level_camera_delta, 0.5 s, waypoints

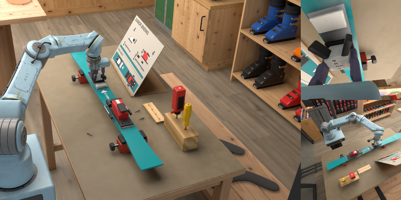R -233 967 1679, -4 100 7, -91 -1 -41, 41. Base. Camera 1069, 3 55 84, 100 -5 0

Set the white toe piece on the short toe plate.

R500504499498496500491 B500500500
